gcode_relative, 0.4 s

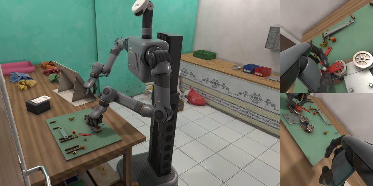R 383 -215 877, 0 0 -100, 81 59 0, 11, tips 17 27 108, 26 65 109, 6 44 75, -13 40 67. L 412 103 820, 0 -1 -100, -89 -46 0, 5, tips 17 -30 108, 25 -57 109, 6 -44 64, -14 -43 57. Base. Camera 569 1180 1511, -35 -85 -40, -93 37 3

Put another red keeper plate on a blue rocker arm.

T1 G91 G1 X18.7 Y61.2 Z-5.9 A0.0 B0.0 C2.3 S12.3
T2 G91 G1 X-0.1 Y-0.3 Z0.3 A0.0 B0.0 C0.0 S7.3
T2 M100 (thumb) -1.0 7.3 2.4
T2 M100 (index) -0.1 -6.7 2.8
T2 M100 (middle) 0.0 1.7 0.7
T2 M100 (ring) 0.0 0.0 1.8
